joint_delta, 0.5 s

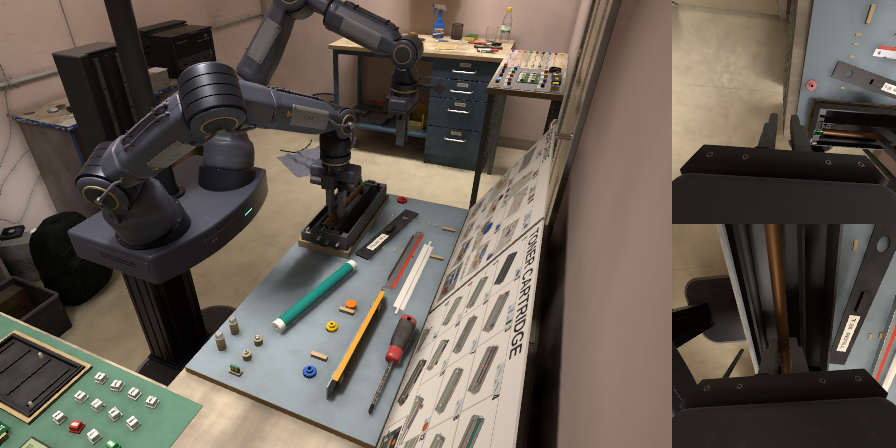R joints -15 59 37 88 -52 69 -17, 426 82 73, 0 -2 -100, 100 0 0, 15. L joints 14 26 5 83 -23 69 -1, 500 344 166, 1 -1 -100, 1 -100 1, 18. Torso joints 517. Base. Camera 818 -738 636, -36 75 -55, 91 42 -2

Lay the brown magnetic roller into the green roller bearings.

R511501500512496477500485
